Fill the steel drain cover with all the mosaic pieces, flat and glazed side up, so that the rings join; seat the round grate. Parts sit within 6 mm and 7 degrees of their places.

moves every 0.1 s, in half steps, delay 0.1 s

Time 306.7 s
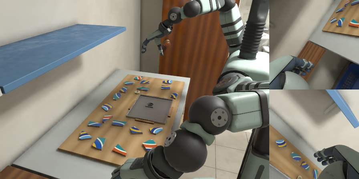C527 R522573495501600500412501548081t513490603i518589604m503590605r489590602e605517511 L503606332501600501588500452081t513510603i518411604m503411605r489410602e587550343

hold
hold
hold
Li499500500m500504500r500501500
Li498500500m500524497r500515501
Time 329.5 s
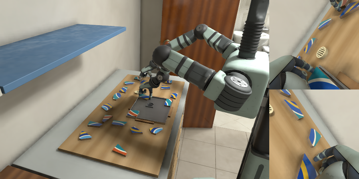C527 R520651581501600500402501518046t513499605i513579605m506537562r492534556e601563565 L516650525491599506585511449040t512496605i513424606m505462553r491464547e532565456

Rt500510500i500494500 L502498499
Rt500504500i500494500 Lt500501500i500499500
Rt500499500i500498500 Lt500501500
Rt500504500i500492500r500500499 Lt500502500i500498500
Rt501511500i501488500m500500497r500500497 L500498497m500500502r500501502
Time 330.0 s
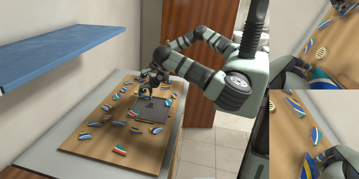C527 R520653581501600500402501518038t513504605i513572605m506537562r492534556e601563565 L516649525491599506585511449044t512499605i513422605m505462553r491464547e532565457

Rt501516499i501486499 L500496497t501502500m500500505r500501504
L500492497m500502506r500501504
Rt501516499i501485499m500500497r500500498 L502488496t501501500m500501506r500501505
R503494497r500500498 L502484496i499500500m500500505r500501504
R502490496m500500497r500500498 L499480496500502500500t500501500r500501504
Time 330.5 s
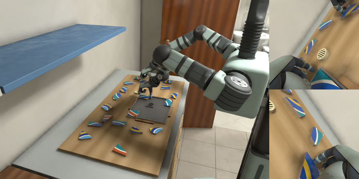C527 R520652581501600500402501518035t513506605i513570606m506537557r492534552e601563565 L516647525491599506585511449046t512501605i513420605m505464560r491465553e532563456

R501480489 L494476490500504500500
R499470474498500501500i501485498m500500498r500500498e507488499 L486470480500508500500t500499500i500501500m500500501
R497464453500500503500 L470472465500516500500t500495500i500505500
R496462433501498504500t500515499m500500498r500500498 L456480451499522498500t500491500i500508500
R493466414501498504500 L442490434499528498500t500489500i500510500e449496402
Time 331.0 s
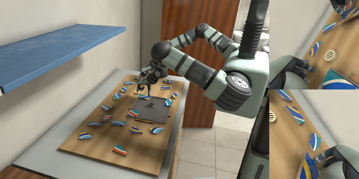C527 R519646574499600499402499518035t513506605i513570605m506537555r492534549e603557563 L511641520492599506580510441043t512499605i512423605m505463562r491466555e526557444

R493472401501500504500 L431496425499534498500t500499500i500501500
R492482394500500506500m500501499r500501499 L426500421497538497500t500496500i500505500m500500499r500500499
R492492391 L426498421497538497500t500502500i500501500m501500500r500501500
R493500393500500506500 L427496420497538500500t500497500i500504500m500500501
R493500396e460496468 L426498419497540500500t500497500i500503500m500500501r500500501
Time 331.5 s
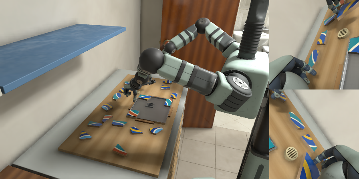C527 R516641547494600499402495517036t512506605i513570605m506538553r492535548e597551556 L491641500497600506557507418033t512492605i512431605m506463562r492466555e516558414

R494502397500498506500r500501499 L424500420496538498500i500503500
R493506399500498506500 L426500421496538498500t501500500i500501500
R495514413501500504500 L427498423497538500500t501495499i501506499m500500499r500500499
R495520429501500504500 L429500422496538501500t500499500i500501500
R498522452 L430506423496538501500t500498500i500502500
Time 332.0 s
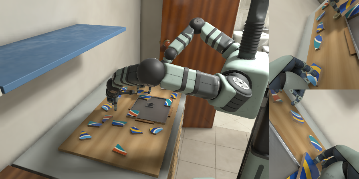C527 R513644518489599500402489517036t512506605i513570605m506538553r492536547e585551545 L468641475499600503520503402025t513488604i513436605m505463562r492466555e515562403

R501516473498500501500 L434510428496536501500i500498500
R501508489 L444518437494532500500r500500501
L455522449497526500500
L470520465498518501500
L485514476498510501500
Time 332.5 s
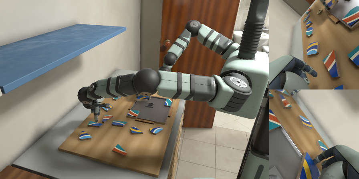C527 R513647515489599499402489517036t512506605i513570605m506538553r492536547e582553543 L453646460500600500494500400026t513488605i513435605m505463562r492466556e512575409

L497506490
hold
hold
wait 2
R504498502 L504496502
R504498505 L505496503
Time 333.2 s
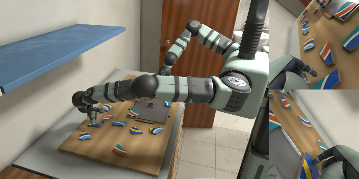C527 R513647515489599499402489517036t512506605i513570605m506538553r492536547e583553543 L451647458500600500491500400026t513488605i513435605m505463562r492466556e512577410

hold
hold
hold
R502502499500502500500
R499506498500502497500 L506500500
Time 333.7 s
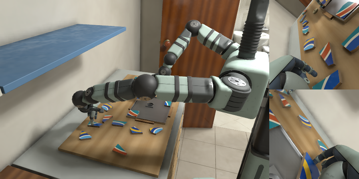C527 R513647515489599500402489517036t512506605i513570605m506538553r492536547e582553543 L451647459500600500491500400026t513488605i513435605m505463562r492466556e512577410

R500512500 L506508500
R503514500 L504518499499502498500t500498500i500501500
R503512500 L504518499t500495500i500505500
R501506502 L506512500t500491500i500508500
R503500503 Lt500489500i500511500
